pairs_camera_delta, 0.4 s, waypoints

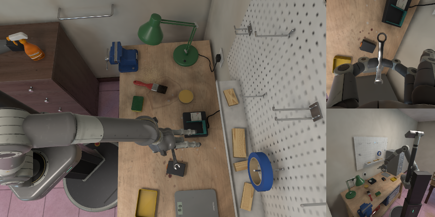R 42 174 1003, 39 35 85, 90 -36 -26, 6, tips 0 -17 157, 30 116 164, 0 12 160, -30 117 163. Camera 1281, -4 -34 -94

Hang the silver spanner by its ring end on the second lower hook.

position x=+34 y=-39 z=-68 rotation rx=+11.6 ry=+14.4 rz=+18.0 grip=-6 thumb thumb_x=+0 thumb_y=+3 thumb_z=-1 index index_x=+0 index_y=+4 index_z=-4 middle middle_x=+0 middle_y=-4 middle_z=-1 ring ring_x=+0 ring_y=+0 ring_z=+0
